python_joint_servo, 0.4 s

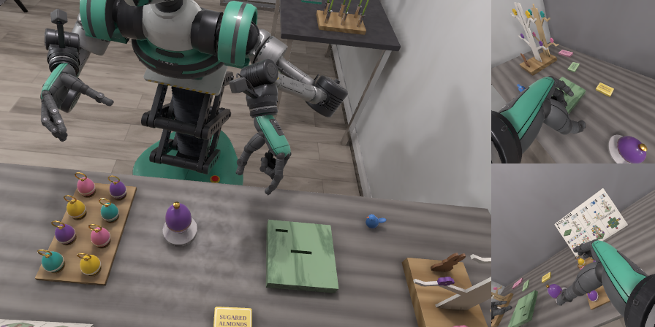R joints 52 23 -19 137 30 -79 97, 537 -32 250, 36 87 -33, 93 -37 2, 96, tips 15 -12 123, 21 106 124, 4 106 125, -13 107 122, -28 104 102. L joints 57 68 -13 126 45 -100 105, 559 349 190, 51 -25 -82, -44 -90 0, 41, tips 15 -8 124, 15 -85 125, 7 -44 74, -10 -40 66, -21 -39 59. Torso joints 116. Camera 979 367 750, -63 -7 -77, -21 97 9
right.servo_j([0.909, 0.408, -0.331, 2.393, 0.518, -1.376, 1.694])
right.gripper.move(0.096)
right.move_thumb(0.015, -0.012, 0.123)
right.move_index(0.021, 0.106, 0.124)
right.move_middle(0.004, 0.106, 0.125)
right.move_ring(-0.013, 0.107, 0.122)
right.move_little(-0.028, 0.104, 0.102)
left.servo_j([0.991, 1.192, -0.226, 2.203, 0.786, -1.741, 1.826])
left.gripper.move(0.041)
left.move_thumb(0.015, -0.008, 0.124)
left.move_index(0.015, -0.085, 0.125)
left.move_middle(0.007, -0.044, 0.074)
left.move_ring(-0.010, -0.040, 0.066)
left.move_little(-0.021, -0.039, 0.059)
torso.move(0.116)

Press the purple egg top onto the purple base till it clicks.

right.servo_j([0.909, 0.407, -0.332, 2.394, 0.516, -1.377, 1.695])
left.servo_j([0.977, 1.204, -0.212, 2.204, 0.795, -1.734, 1.823])
left.move_thumb(0.015, -0.009, 0.124)
left.move_index(0.015, -0.084, 0.126)
left.move_middle(0.007, -0.043, 0.074)
